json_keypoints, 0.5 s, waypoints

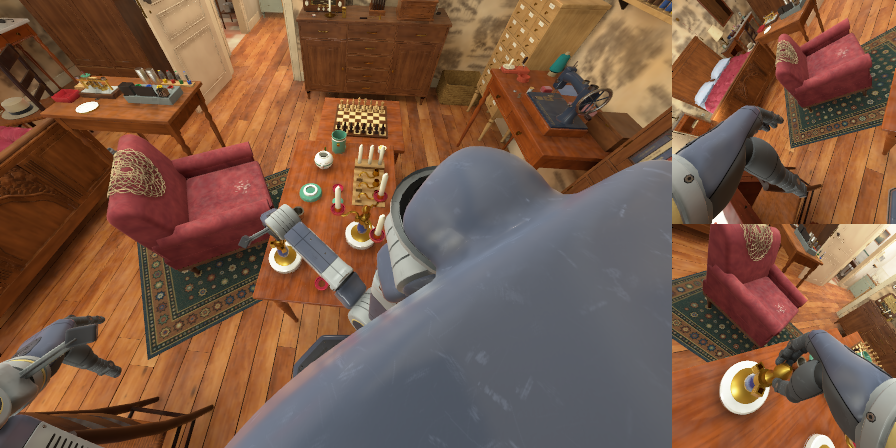R 499 -174 207, 0 0 -100, 99 -17 0, 20, tips 15 30 124, 24 63 125, 6 66 126, -10 40 59, -21 40 53. L 421 240 385, 0 0 -100, -100 0 0, 96, tips 15 12 123, 21 -106 124, 4 -106 125, -13 -107 122, -28 -104 102. Base. Head -45 57. Camera 83 -49 872, 38 -38 -84, -71 -71 0
{"right": {"points": [498.6, -174.5, 326.7, 479.4, -170.5, 206.7, 518.3, -177.3, 206.7], "thumb": [14.9, 29.9, 124.2], "index": [24.1, 63.3, 125.4], "middle": [6.0, 65.5, 125.6], "ring": [-9.6, 40.2, 58.8], "little": [-21.3, 40.3, 53.3]}, "left": {"points": [421.1, 239.9, 505.2, 362.7, 239.8, 385.4, 478.7, 239.8, 385.1], "thumb": [15.1, 12.0, 123.1], "index": [21.1, -105.7, 124.2], "middle": [4.0, -106.2, 125.3], "ring": [-12.5, -106.9, 121.5], "little": [-28.1, -104.4, 102.2]}, "base": [0.0, 0.0, 0.000], "head": [-0.785, 1.001]}

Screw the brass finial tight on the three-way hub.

{"right": {"points": [499.2, -172.6, 327.2, 495.1, -160.9, 207.2, 503.1, -184.2, 207.2], "thumb": [16.6, 41.9, 120.5], "index": [22.7, 57.3, 123.6], "middle": [5.9, 57.5, 122.6], "ring": [-10.1, 41.5, 56.6], "little": [-21.2, 41.2, 52.1]}, "left": {"points": [420.8, 240.6, 505.3, 362.7, 240.4, 385.4, 478.7, 240.4, 385.2]}, "base": [-0.1, 0.0, 0.000]}
